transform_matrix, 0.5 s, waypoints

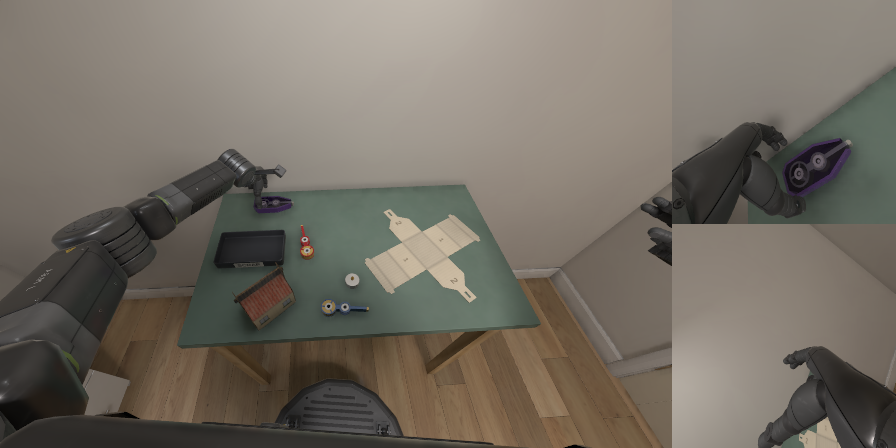R 362 -481 1142, 70 71 11, 71 -66 -22, 96, tips 15 -12 123, 23 106 124, 6 106 125, -10 40 66, -21 39 59. L 669 282 858, 2 5 -100, -99 -13 -2, 78, tips 15 0 124, 24 -93 126, 6 -93 125, -10 -40 66, -21 -39 60. Base. Head 3 50. Camera 70 3 1452, 63 4 -77, 6 -100 0
right matrix: 0.085 0.714 0.695 0.362 -0.229 -0.665 0.711 -0.481 0.970 -0.220 0.107 1.142; gripper: 0.096; thumb: 0.015 -0.012 0.123; index: 0.023 0.106 0.124; middle: 0.006 0.106 0.125; ring: -0.010 0.040 0.066; little: -0.021 0.039 0.059
left matrix: 0.128 -0.992 0.017 0.669 -0.991 -0.127 0.050 0.282 -0.047 -0.023 -0.999 0.858; gripper: 0.078; thumb: 0.015 0.000 0.124; index: 0.024 -0.093 0.126; middle: 0.006 -0.093 0.125; ring: -0.010 -0.040 0.066; little: -0.021 -0.039 0.060
base: 0.000 0.000 0.000
head: 0.057 0.876

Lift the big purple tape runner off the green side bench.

right matrix: 0.084 0.714 0.695 0.362 -0.230 -0.665 0.711 -0.481 0.970 -0.219 0.108 1.142
left matrix: 0.112 -0.993 0.025 0.664 -0.993 -0.110 0.052 0.284 -0.049 -0.031 -0.998 0.835; gripper: 0.071; thumb: 0.015 -0.004 0.124; index: 0.023 -0.090 0.126; middle: 0.007 -0.090 0.125; ring: -0.010 -0.041 0.066; little: -0.021 -0.038 0.060
